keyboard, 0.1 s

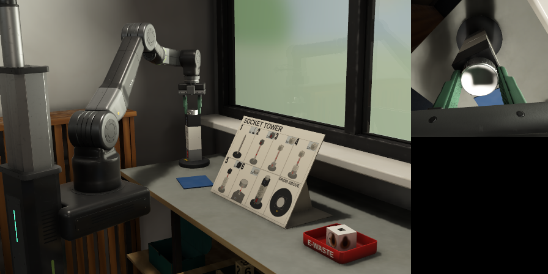R -63 337 2125, 0 100 0, 99 0 -11, 47. Base. Camera 575, -1 21 98, 100 2 0

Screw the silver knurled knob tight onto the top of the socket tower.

> z15
